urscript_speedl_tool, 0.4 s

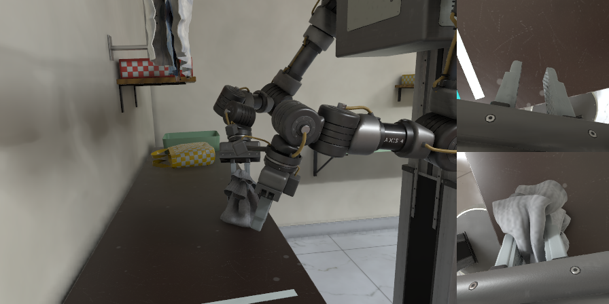R 23 265 821, -3 87 -50, -100 0 5, 22. L 52 266 600, -32 94 11, 30 0 95, 28. Base. Camera 1162, -1 20 98, 100 4 0

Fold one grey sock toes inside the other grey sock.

speedl(in_tool([-0.001, 0.000, 0.000, 0.00, 0.00, 0.00]), a=5) # right
rq_move(204) # right
speedl(in_tool([0.000, 0.000, 0.000, 0.00, 0.00, 0.00]), a=5) # left
rq_move(189) # left
set_base([0.000, 0.000, 0.000])
